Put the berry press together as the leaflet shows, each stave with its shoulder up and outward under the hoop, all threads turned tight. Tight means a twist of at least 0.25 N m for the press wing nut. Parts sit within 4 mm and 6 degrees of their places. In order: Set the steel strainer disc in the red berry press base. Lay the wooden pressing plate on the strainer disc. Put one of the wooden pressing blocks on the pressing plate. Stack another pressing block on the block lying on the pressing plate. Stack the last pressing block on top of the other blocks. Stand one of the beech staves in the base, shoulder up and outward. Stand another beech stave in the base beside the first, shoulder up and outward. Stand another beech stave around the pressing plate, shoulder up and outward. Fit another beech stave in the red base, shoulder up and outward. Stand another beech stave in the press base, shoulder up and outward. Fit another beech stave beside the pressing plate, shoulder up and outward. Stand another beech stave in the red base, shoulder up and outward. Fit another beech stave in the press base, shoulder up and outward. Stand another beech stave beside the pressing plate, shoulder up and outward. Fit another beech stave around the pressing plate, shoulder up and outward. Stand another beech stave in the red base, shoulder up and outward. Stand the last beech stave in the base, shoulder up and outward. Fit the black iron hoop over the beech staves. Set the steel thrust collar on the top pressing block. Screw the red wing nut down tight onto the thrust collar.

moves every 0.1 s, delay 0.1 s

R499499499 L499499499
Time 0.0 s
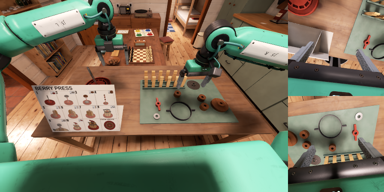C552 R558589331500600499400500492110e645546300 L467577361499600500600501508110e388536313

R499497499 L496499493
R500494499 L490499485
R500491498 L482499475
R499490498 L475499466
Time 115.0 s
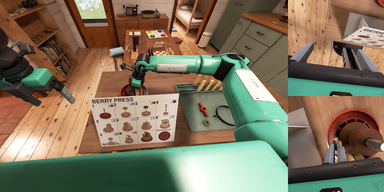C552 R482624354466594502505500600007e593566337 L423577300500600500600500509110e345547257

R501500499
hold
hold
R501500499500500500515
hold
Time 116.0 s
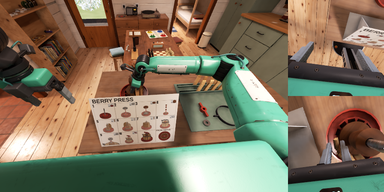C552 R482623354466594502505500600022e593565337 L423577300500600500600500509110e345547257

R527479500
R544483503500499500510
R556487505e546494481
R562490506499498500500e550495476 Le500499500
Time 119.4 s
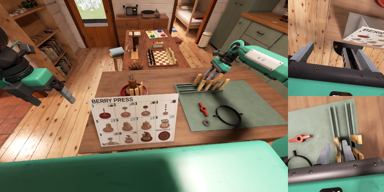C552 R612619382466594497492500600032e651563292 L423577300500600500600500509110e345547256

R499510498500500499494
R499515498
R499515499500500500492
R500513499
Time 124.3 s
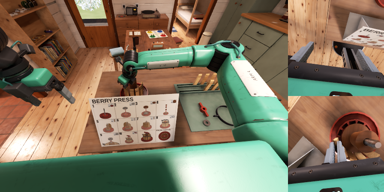C552 R472617356471594518554500584007e582555340 L423577300500600500600500509110e345546256

hold
hold
R502499499
R503499499
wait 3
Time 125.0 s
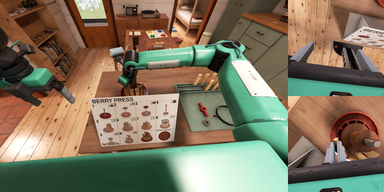C552 R473617356471594518554500584007e582555340 L423577300500600500600500509110e345546256

R503501502
R505503504
R504504504
R502505501
R501506499
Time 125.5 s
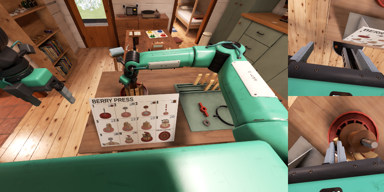C552 R474619357471594518554500584007e583556340 L423577300500600500600500509110e345546256

R501507498
R501508499
R501509499
R501509499
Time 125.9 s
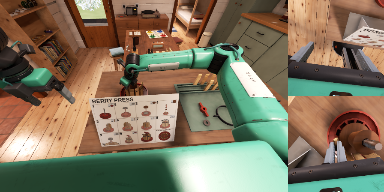C552 R474622357471594518554500584007e583558340 L423577300500600500600500509110e345546256

R501507499
R501504499e499499500
R501502499e498498500 Le500503502
Re498502501
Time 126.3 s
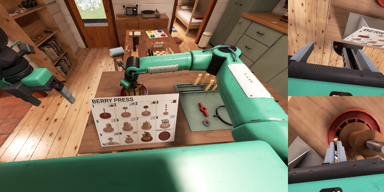C552 R474624357471594518554500584007e582558340 L423576300500600500600500509110e345547257

hold
hold
hold
R501502499500500500515
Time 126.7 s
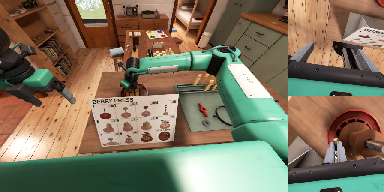C552 R474625357471594518554500584007e582559340 L423578300500600500600500509110e345547257

hold
hold
hold
R502497499
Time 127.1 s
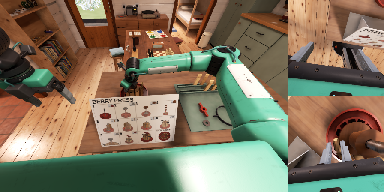C552 R474626357471594518554500584022e582560340 L423577300500600500600500509110e345547256

R502488499
R503479498
R514476492
R529480487501499500510
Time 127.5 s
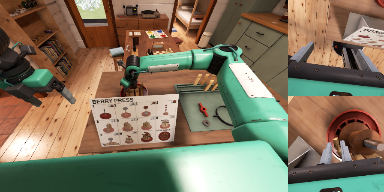C552 R475621357471594518554500584022e585556339 L423577300500600500600500509110e345547256

R546486489501497500500
R558490496500495500500e554493482
R564493502499494500500
R565495505500493499500
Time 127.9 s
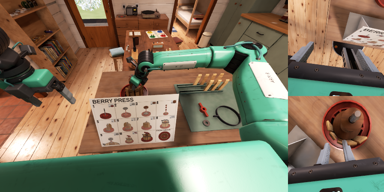C552 R495615354470594517549500587032e607553332 L423577300500600500600500509110e345547257

R564496507500493499500
R564497509500492500500
R564497512500492500500e547502465
R563498514500492500500
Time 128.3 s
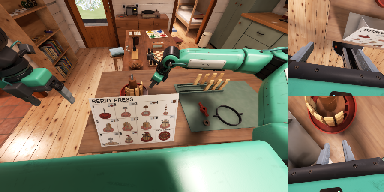C552 R521613358468594514540500592032e630554318 L423577300500600500600500509110e345547257

R562498517500492499500
R561499519499491499500
R560499520499491500500
R560499521500491500500e519502477
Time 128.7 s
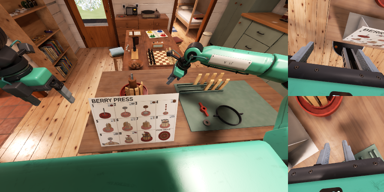C552 R543612365468594510530500596032e640556308 L423576300500600500600500509110e345547257

R560500523501490499500
R558500524500490499500
R557502526500489500500
R556502528500489500500
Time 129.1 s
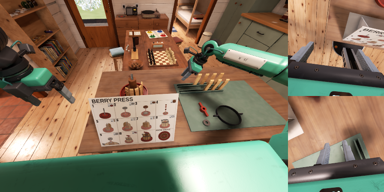C552 R568612375466594506516500599032e647557300 L423576300500600500600500509110e345547257

R555503529500489499500
R553503528500489499500e492501510
R548504526501491500500e491500512
R542505525501493500500
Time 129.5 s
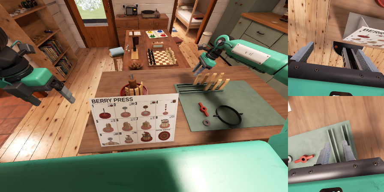C552 R594614389465594499498500600032e645559302 L423576300500600500600500509110e345547257

R534506521500496499500
R527507516500497499500
R518508511
R511508507
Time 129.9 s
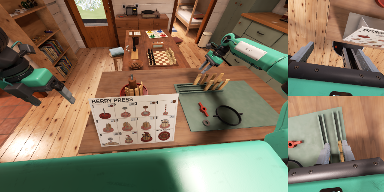C552 R608617398465594497492500600032e641561307 L423577300500600500600500509110e345547256

R505504503
hold
hold
hold
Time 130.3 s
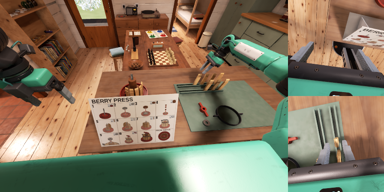C552 R610619400466594497492500600032e640561308 L423577300500600500600500509110e345547256

hold
R499499499
R498499499
hold
hold
